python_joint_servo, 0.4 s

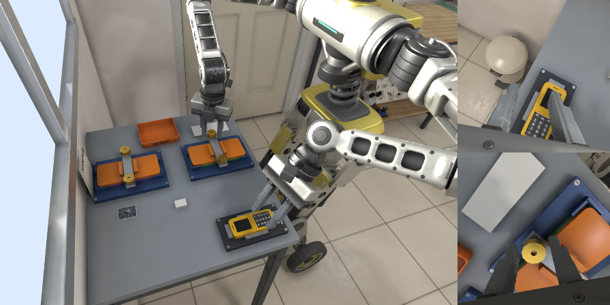R joints 98 20 -120 104 -88 62 -149, 392 -60 59, 0 0 -100, -77 64 0, 38. L joints 90 75 -109 135 -139 69 83, 412 290 124, 56 10 -82, 19 -98 1, 38. Torso joints 419. Base. Camera 643 547 650, -32 -62 -72, -91 41 6
right.servo_j([1.715, 0.350, -2.097, 1.811, -1.544, 1.077, -2.604])
right.gripper.move(0.038)
left.servo_j([1.574, 1.312, -1.905, 2.357, -2.431, 1.198, 1.454])
left.gripper.move(0.038)
torso.move(0.419)
base.move(0.000, 0.000, 0.000)

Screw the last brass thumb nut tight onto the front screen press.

right.servo_j([1.711, 0.350, -2.094, 1.808, -1.545, 1.079, -2.688])
right.gripper.move(0.000)
